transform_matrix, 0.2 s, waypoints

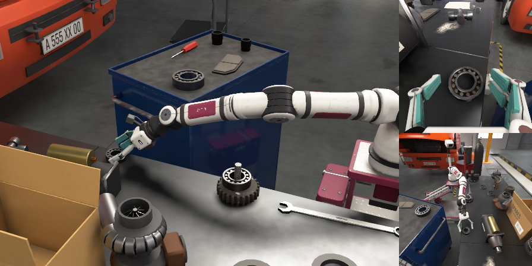R 544 -874 28, 22 -77 -60, -96 -28 0, 100. Camera 1701 -76 924, -79 -34 -51, -39 92 0
matrix: 0.170 -0.960 0.222 0.544 -0.574 -0.280 -0.770 -0.874 0.801 0.003 -0.599 0.028; gripper: 0.100

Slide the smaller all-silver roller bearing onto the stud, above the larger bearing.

matrix: 0.170 -0.961 0.220 0.544 -0.575 -0.278 -0.769 -0.873 0.800 0.005 -0.600 0.028
